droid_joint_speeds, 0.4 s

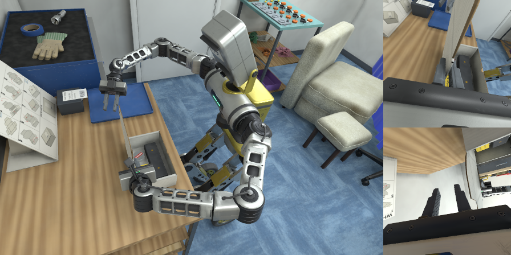R joints 88 60 -88 92 -40 44 -59, 538 -155 178, 32 84 -43, -93 36 0, 30. L joints 102 55 -108 84 -17 61 -84, 497 151 179, 1 -91 -42, -100 -1 0, 8. Torso joints 295. Base. Camera 535 647 902, -31 -61 -73, -93 35 10

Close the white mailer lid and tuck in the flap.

[0.06, -0.24, -0.10, 0.03, -0.04, -0.15, 0.12, 0.55, -0.01, 0.00, 0.00, 0.00, 0.00, 0.00, -0.01, 0.94, 0.003, 0.000, 0.000, 0.000]
